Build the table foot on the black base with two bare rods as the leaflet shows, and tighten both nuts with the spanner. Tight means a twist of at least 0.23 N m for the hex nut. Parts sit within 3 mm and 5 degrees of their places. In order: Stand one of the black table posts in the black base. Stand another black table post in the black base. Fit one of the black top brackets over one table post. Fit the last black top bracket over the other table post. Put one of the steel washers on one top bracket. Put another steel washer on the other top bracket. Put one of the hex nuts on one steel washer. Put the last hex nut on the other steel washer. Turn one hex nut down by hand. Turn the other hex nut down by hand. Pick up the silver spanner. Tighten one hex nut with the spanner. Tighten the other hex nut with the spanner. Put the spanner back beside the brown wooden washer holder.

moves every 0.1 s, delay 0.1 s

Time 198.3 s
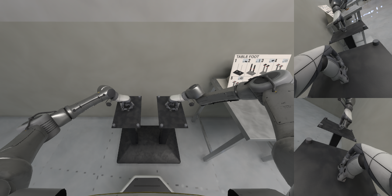C548 R544665375492599490406496534004t517536622i519565624m507549567r489547560e608560319 L461666374508599490406504465004t517464621i519436623m507451567r489453560e388599299 E500548

Lt500501500
Rt500499500i500500499 Lt500501500i500499500
Rt500497500i500502499 Lt500502500i500498500
Rt499495500i499505499m500499503r500499502 Lt499504500i499496500
Ri499505500m500499506r500497506 Lm500500501r500500501
Rm500500506r500497507 Lt500502500i500497500m500501506r500502505
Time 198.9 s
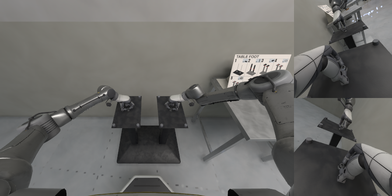C548 R544665375492599490406496534010t517533621i518569623m507548568r489547561e608560319 L461666374508599490406504465010t517468622i518432624m507451567r489453560e388599299 E500548

Rm500500507r500498507 Li500498500r500501505
Rm500500506r500499505 Lm500500506r500501506
R500498499m500499505 Lt500501501m499500506r500501506
R500490499500502500500i500499500r500500502 L500490499501498500500m499501506r500501505
R499481499501505500500 L500478500501494500500r500501504
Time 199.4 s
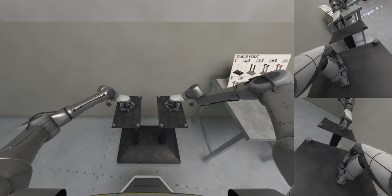C548 R544665375492599490406496534013t516530622i518572623m507547579r489543570e608560319 L461666374508599490406504465013t516470622i518429624m507452576r489455567e388599299 E500548

R499480500502511499500 L500478501502488501500m500500502
R498485501503517499500 L502485502504483501500
R497489503504520499500 L503490503504481501500
R497491503505520499500 L503491503504480501500
R497491503505520498500 L504491503505479501500
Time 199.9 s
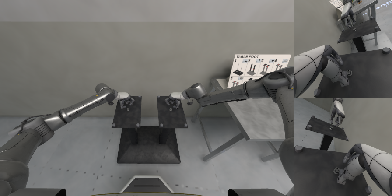C548 R543657376492600496417495555013t516530622i518572623m507547580r489543571e615554316 L462657376508600497417505444014t516470622i518428624m507453580r489456571e384600294 E500548

R497491502505521498500 L503491503505479501500
R496492501504518499500 L503492503504482501500
R498494501503514499500 L502494502504485502500
R499496501502509499500 L502496501503491501500
L500498500501496501500
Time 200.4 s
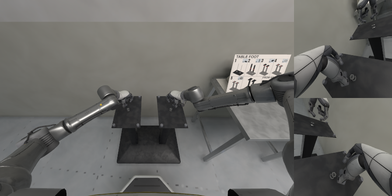C548 R542653378495600506440492580013t516530622i518572623m507547580r489543571e618555313 L463653378506600506441509420014t516470622i518428624m507453580r489456571e388610288 E500548

hold
R499499499
hold
Lt501494501i499494501m500500504
Lt504476503i499467505m499496525r500501514
Lt509449495i502441498m497457553r497481546
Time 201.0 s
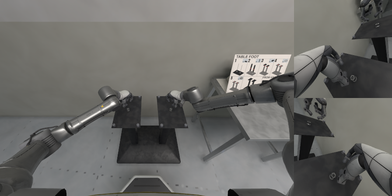C548 R541653379495600507442492581013t516530622i518572623m507547580r489543571e618555313 L463653378505600507444509418013t516469623i518427624m507453581r489456571e389611287 E500548

Lt512437481i508437486m498399536r493429554
Li511454477m499395504r492394520
L500499499t506475482i509478484r496415489
Lt502492492i504493494m501481488
Lt500500499i499507508m500496497r500489491
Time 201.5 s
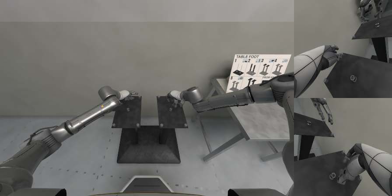C548 R541653379495600507442492581013t516530622i518572623m507547580r489543571e618555313 L463653378505600507443509418038t529401607i527349609m504344619r481358618e389611287 E500548

Lt498511501i492533524m499528515r500513509
Lt496528496i490566529m500585510r503567518
Lt494547484i493584517m502605470r507601486
Lt495541485i499565502m503572447r507583450
Li501533497m502525457r505537447
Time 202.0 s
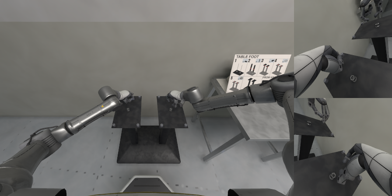C548 R541653379495600507442492581013t516530622i518572623m507547580r489543571e618555313 L463653378505600507444509418000t525426601i517411639m504428624r484420626e389611287 E500548

Li500509498
Lt500502499i500504499m500501496r500500492
Rt500500501 Lt500502499
Rt501506502i500506503m500500504
Rt504528503i498532506m498506526r500499514 Lt500501498
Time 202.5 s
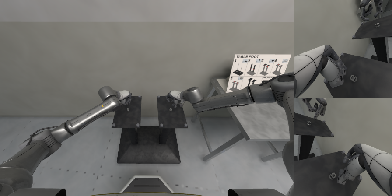C548 R541653379495600507442492581013t516530622i518572623m507547580r489543571e618555313 L463653378505600507444509418000t522452590i518447635m506453580r489457572e389611287 E500548

Rt509554494i504561497m497546554r497519546 Lt500500498
Rt511559483i507567481m499603535r493571554 Lt500500498
Rt509543480i507543479m501608500r493604522 Lt500500498
Rt505523483i507516489m498564480r495586489
Ri506508493m499517488
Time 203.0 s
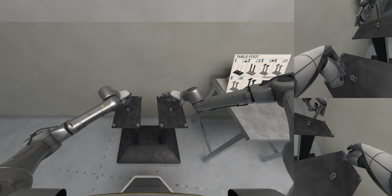C548 R541653379495600507442492581035t527593612i523646613m505642629r483611630e618555313 L463653378505600507444509418000t522452587i519448635m506453580r489457572e389611287 E500548

Rt500500499i501497503m499502498r500512489
Rt498490501i492469523m499472515r501487509
Rt496473496i489432531m499416511r504434518
Rt494454485i494413519m502395471r507399487
Rt495457483i500435504m503427448r507416451
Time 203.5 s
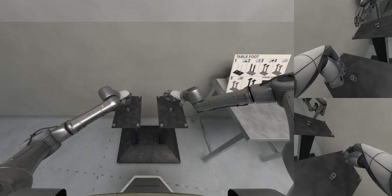C548 R542653379495600507442492581012t528592604i519619632m504620634r483626625e618555313 L463653378505600507444509418000t522453587i519448634m506453580r489457572e389611287 E500548

Ri501467497r505463447
Ri500491498
Rt500497498i500496499m500499496r500500492
R500500499i500496499r500500497 L500500499
R499508499 L500508499
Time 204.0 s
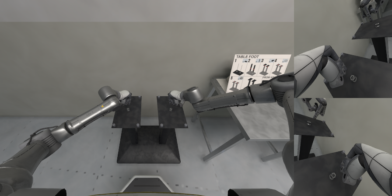C548 R541653379495600507442492581000t523549587i518555636m507547582r489544573e618555313 L463653378505600507444509418000t522453587i519448634m506453580r489457572e389611287 E500548

R499518499m500500499 L500518499
R500523499 L500523499
R500523499 L500523499
R500514500 L500514499
L499505499
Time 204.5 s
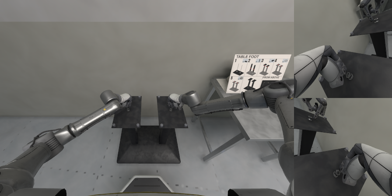C548 R541662379495600507442492581000t522548587i519552635m507547580r489544571e617564312 L463662378505600507443508418000t522453587i519448634m506453580r489457572e391614285 E500548

hold
hold
L500499499
hold
R502499499 L501499497
R506499498 L502499492
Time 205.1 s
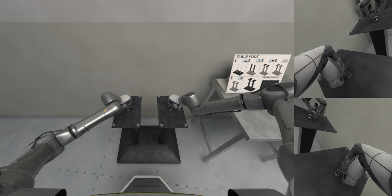C548 R541663379495600507442492581000t522548587i519552635m507547580r489544571e617565312 L463664378505600507444509418000t522453587i519448634m506453580r489457572e392615285 E500548

R512499493 L499499485
R518499481 L489499476
R518499474 L481499474
R508500475i501496499e512500488 L480500483
R497499484i501495499e503500497 L480501495i501517496
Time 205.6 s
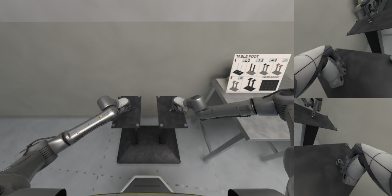C548 R548664371495600507443491581000t522548587i518553635m507547580r489544571e623565306 L460663368506600507443509418000t522453587i518436638m506453580r489457572e386616277 E500548

R489499495i500498500e496500504 L484500508500500500500i500508497
R485500505e489503510 L497501515i500502499
R483500518e481501518 L512499523i500498501
R484500524i500501500e478500520 L520499523i500498501
R491498523t500501500i498510504e483500515 L520498514i499494503
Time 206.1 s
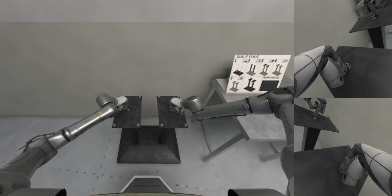C548 R542664373495600506442492581000t522546587i521540629m507547580r489544571e621565309 L458664376504600507443508418000t522453587i520459630m506453580r489457572e387614281 E500548

R502497520e492499507 L519499503i498490504
R511500506i499505502e501501499 L512500493i499495502
R514498494i500502501e508501493 L502498484i499497501
R517497480i500499500e517500485 L489498474i500498501
R516498473e519501482 L481499473
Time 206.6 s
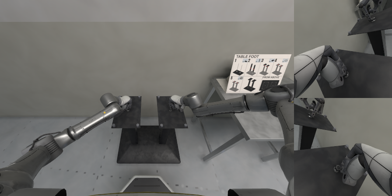C548 R545664377495600507442491581000t522548587i518555636m507547580r489544571e618565310 L463663374505600507443509418000t522453587i518444636m506453580r489457572e390616282 E500548

R508500476i501495499e513500487 L480501483
R498500485i501496499 L480502496i501515496
R490500495i500499500 L487501507
R485500505 L498500515i500501500
R482500518 L511499523i499499500
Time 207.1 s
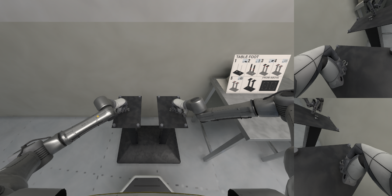C548 R546664369495600507442491581000t522548587i519551634m507547580r489544571e625565305 L456664371505600507443509418000t522453587i519450634m506453580r489457572e385615277 E500548

R484499524 L519499523
R491498522i499506502 L520498514i499494502
R503497520i498510504 L519500503i499492503
R511500506i499505502 L511500493i499496501
R515498494 L501498484
